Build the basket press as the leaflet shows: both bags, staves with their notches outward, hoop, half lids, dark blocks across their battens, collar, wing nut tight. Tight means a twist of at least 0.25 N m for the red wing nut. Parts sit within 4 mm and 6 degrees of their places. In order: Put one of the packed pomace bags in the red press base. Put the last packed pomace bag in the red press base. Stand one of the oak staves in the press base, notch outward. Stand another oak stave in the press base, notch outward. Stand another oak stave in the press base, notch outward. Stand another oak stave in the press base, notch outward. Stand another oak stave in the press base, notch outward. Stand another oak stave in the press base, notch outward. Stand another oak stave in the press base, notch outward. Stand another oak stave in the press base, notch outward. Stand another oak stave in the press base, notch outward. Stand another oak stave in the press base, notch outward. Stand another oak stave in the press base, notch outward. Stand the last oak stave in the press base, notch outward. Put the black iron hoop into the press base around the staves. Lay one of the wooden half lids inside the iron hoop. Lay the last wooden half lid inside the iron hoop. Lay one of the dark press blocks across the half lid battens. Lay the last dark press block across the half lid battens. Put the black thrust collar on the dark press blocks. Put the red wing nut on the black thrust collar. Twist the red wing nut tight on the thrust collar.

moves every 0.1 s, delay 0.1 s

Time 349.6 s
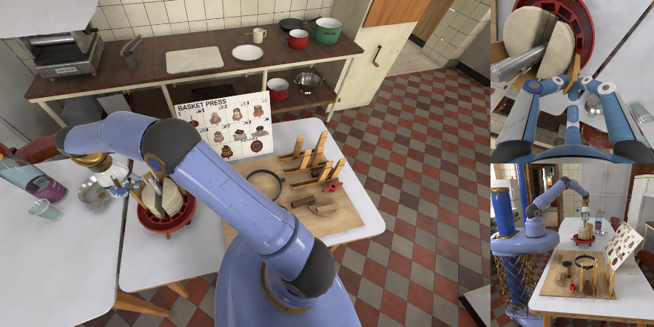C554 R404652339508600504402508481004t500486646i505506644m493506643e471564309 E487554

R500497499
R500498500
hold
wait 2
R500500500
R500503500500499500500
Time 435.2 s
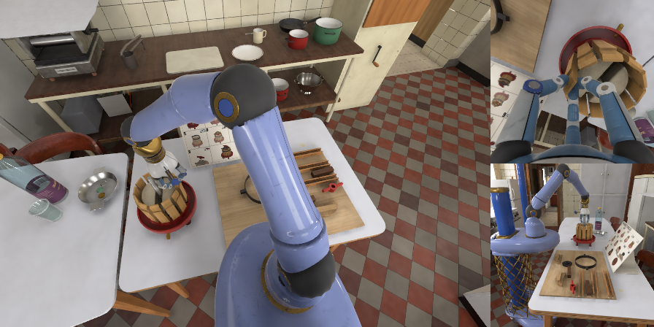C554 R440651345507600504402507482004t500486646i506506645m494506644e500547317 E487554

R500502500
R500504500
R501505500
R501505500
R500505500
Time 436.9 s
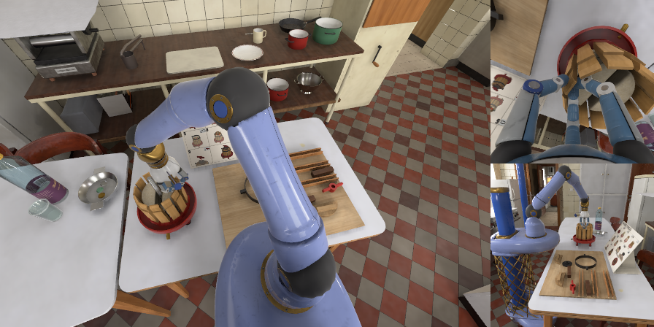C554 R440658345507600504402507482005t500485647i506506645m494506645e498549319 E487554

Rt500499500i501501500m499501500
Rt500498499i502501499m498501499
Rt500498499i502501499m498501499
Rt500496499i503501500m497501500
Rt500498500i505502501m495502501
Rt500500501i506502501m494502501
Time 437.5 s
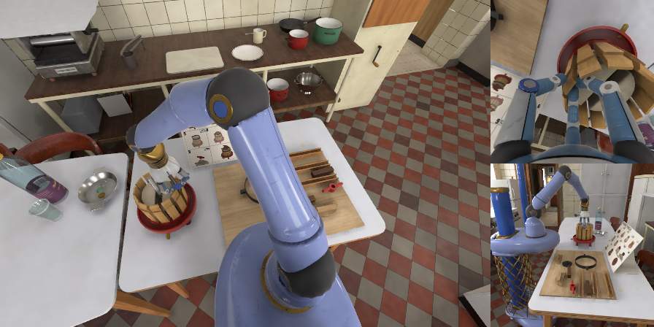C554 R440658345507600504402507482013t500480646i509508645m490508645e498549319 E487554

Rt500501500i505501501m495501501
Ri504501501m496501501
hold
hold
R500486500
R502472500
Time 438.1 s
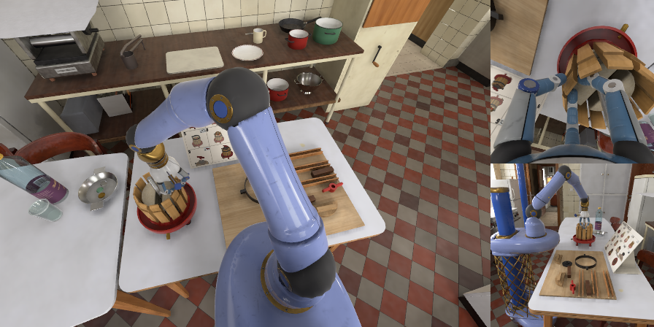C554 R440658345507600504402507482021t500481646i516510646m484510646e498549319 E487554

R510471503500501500500
R519479506499502500500t500496500i504501500m497501500
R533497510499505501500t500491500i508504500m492504500
R545515513500507501500t500486500i513507500m487507500
R551525514500507501500t500484500i515509500m485509500
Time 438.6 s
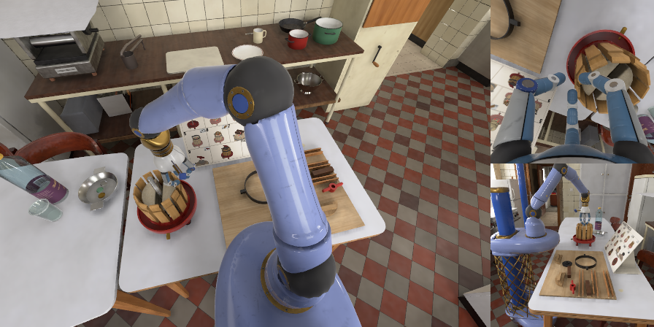C554 R449647348506600503401506486028t500477646i519511646m481511646e507542315 E487554

R551528515500507501500t500483500i516509500m484509500
R552530515500507501500t500482500i516509500m484509500
R553530515499508501500t500482500i516509500m484509500
R553530515499508501500t500482500i516510500m483509500
R552530515500507501500t500483500i516510500m483510500
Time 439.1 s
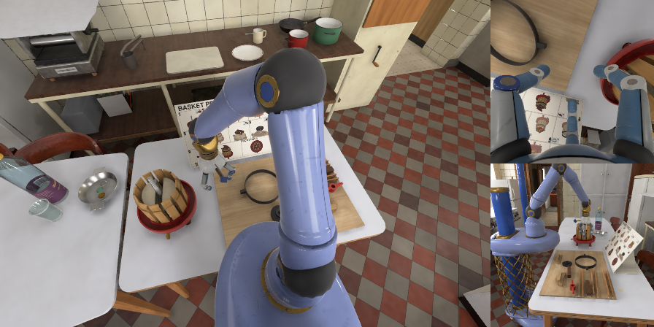C554 R478663356504600502400504500081t500450647i542524647m458524646e518542318 E487554

R552530515500507501500t500485500i516509500m484510500
R552529515500508501500t500484500i516509500m484509500
R552530515500508501500t500486501i514508500m486508500
R550529514500507501500t500492501
R542524512501506501500t500494500
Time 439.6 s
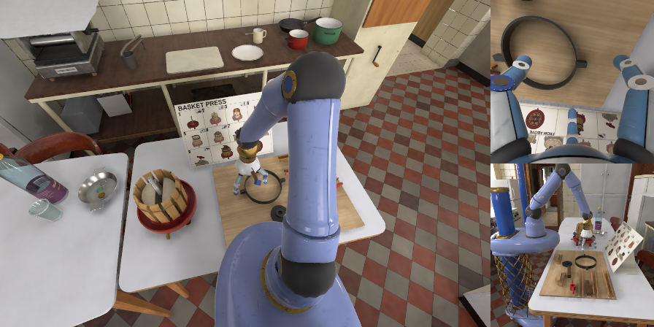C554 R507681364501600500401501514139t500424647i567539647m433539647e530549329 E487554

R532519509501505501500t500496499i501500500
R517514505t500498499
R505510501
R500506500
R500503500
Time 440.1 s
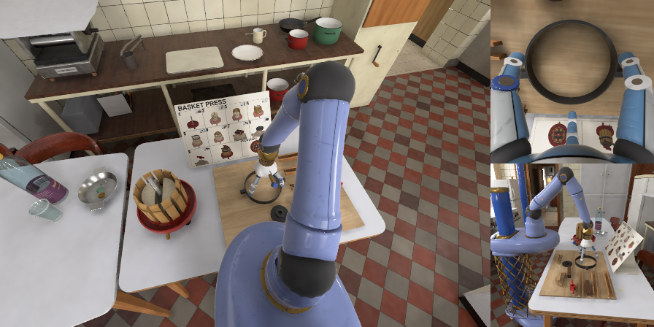C554 R521691368499600500402499521142t500418647i571541647m429541647e537556335 E487554

R500501500
hold
R499500500
hold
hold
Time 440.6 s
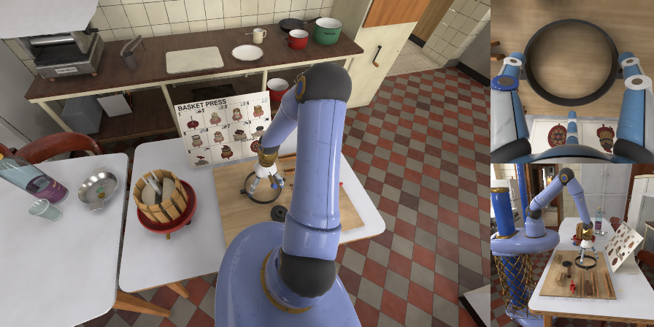C554 R521692368500600501402500521142t500418647i571541647m429541647e537556336 E487554

hold
Rt500495498i504503498m496502498
Rt500486492i512507492m488507492
Rt500478485i520512486m480511486
Rt500479483i520512484m480512484
Rt500486488i514508488
Rt500494494
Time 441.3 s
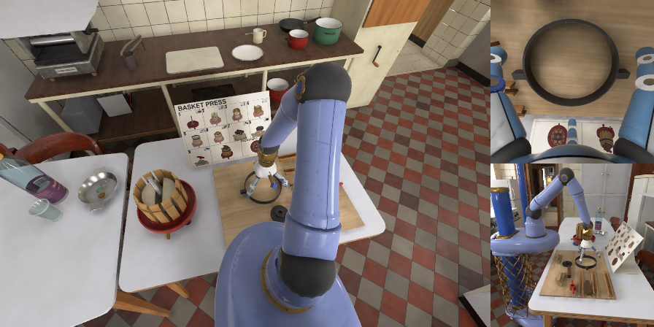C554 R521692368500600501402500521142t500397633i589551635m411551635e536556336 E487554

hold
hold
R502508499t500503502i498499502m503498502
R503516498499499500500t500505504i495497503m505497503
R502518499t500505504i495497503m505497503
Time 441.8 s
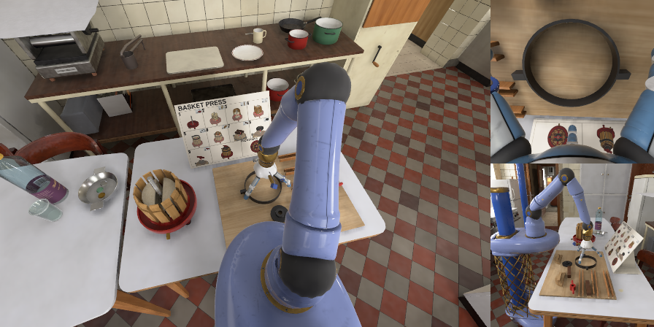C554 R521693368500600501402500521142t500392627i595555629m406554630e536557337 E487554

R501516499t500505505i496497503m504498503
R500510499t500501501m502499502
R500503500t500506504i492495506m509494506
Rt500502501i498499501m501499501
Rt500507505i493496505m506496504
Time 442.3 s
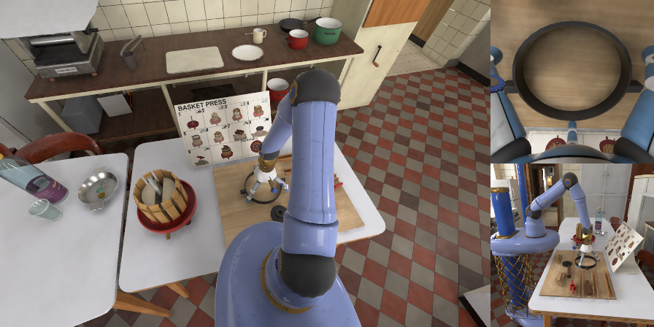C554 R522700368500600500402500520142t500398633i588550634m414550636e535562341 E487554

Rt500500501i497499502m501500501
Rt500503503i495498504m504498504
Rt500503503i496498503m503498503
Rt500505503i496498503m504497503
Rt500505504i496497503m506497504
